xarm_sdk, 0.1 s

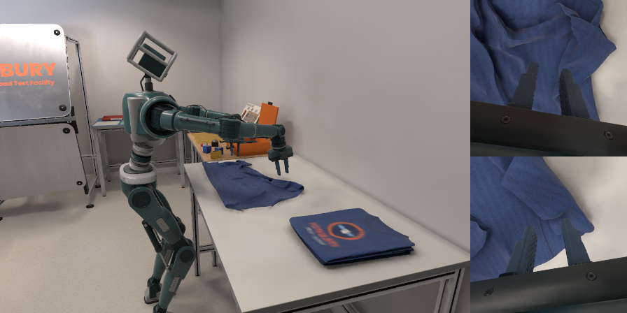R 592 -333 95, 19 -1 -98, 98 -9 19, 31. L 506 83 88, 0 1 -100, 90 -44 -1, 27. Base. Camera -135 -1533 581, 35 89 -28, 93 -37 -1
right.set_servo_cartesian([592.5, -333.3, 95.1, 169.2, -0.2, 84.7])
right.set_gripper_position(240)
left.set_servo_cartesian([506.4, 82.7, 87.8, -179.7, -0.8, 64.1])
left.set_gripper_position(208)
base.move(0.0, 0.0, 0.0)

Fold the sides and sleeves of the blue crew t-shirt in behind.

right.set_servo_cartesian([593.2, -341.2, 91.0, 167.1, -0.2, 84.7])
left.set_servo_cartesian([524.5, 78.9, 86.8, -179.4, -1.4, 59.1])
base.move(-0.1, -0.1, 0.0)
